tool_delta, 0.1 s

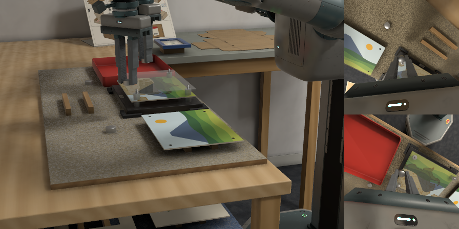R -87 339 1610, 1 100 0, 55 -1 -84, 24. L -120 340 1342, 0 100 0, -83 0 56, 24. Base. Camera 452, 0 31 95, 100 1 0

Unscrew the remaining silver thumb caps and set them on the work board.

R460471500500498560494 L524498500500501568494 B500500500
